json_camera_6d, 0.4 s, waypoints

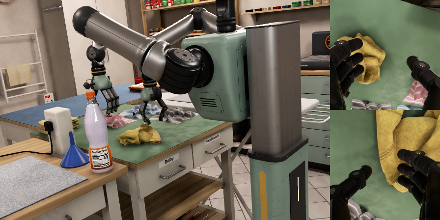R -48 38 1559, 10 96 25, -98 14 -15, 38, tips 0 -29 145, 23 27 147, 0 27 147, -23 27 147. L -258 -6 1503, 11 97 23, -83 -4 55, 66, tips 0 43 145, 23 -41 147, 0 -41 147, -23 -41 147. Base. Camera 1347, -10 -97 -24
{"right": {"position": [-0.048, 0.038, 1.559], "rotation": [0.176, 0.226, -0.958, -0.979, 0.142, -0.147], "gripper": 0.038, "thumb": [0.000, -0.029, 0.145], "index": [0.023, 0.027, 0.147], "middle": [0.000, 0.027, 0.147], "ring": [-0.023, 0.027, 0.147]}, "left": {"position": [-0.258, -0.006, 1.503], "rotation": [-0.546, 0.253, -0.799, -0.831, -0.044, 0.554], "gripper": 0.066, "thumb": [0.000, 0.043, 0.145], "index": [0.023, -0.041, 0.147], "middle": [0.000, -0.041, 0.147], "ring": [-0.023, -0.041, 0.147]}, "base": [0.000, 0.000, 0.000]}

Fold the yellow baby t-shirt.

{"right": {"position": [-0.037, 0.098, 1.575], "rotation": [0.175, 0.216, -0.960, -0.980, 0.135, -0.149], "gripper": 0.038, "thumb": [0.000, -0.029, 0.145], "index": [0.023, 0.027, 0.147], "middle": [0.000, 0.027, 0.147], "ring": [-0.023, 0.027, 0.147]}, "left": {"position": [-0.257, -0.005, 1.503], "rotation": [-0.546, 0.253, -0.799, -0.831, -0.043, 0.554], "gripper": 0.066, "thumb": [0.000, 0.043, 0.145], "index": [0.023, -0.041, 0.147], "middle": [0.000, -0.041, 0.147], "ring": [-0.023, -0.041, 0.147]}, "base": [0.000, 0.000, 0.000]}
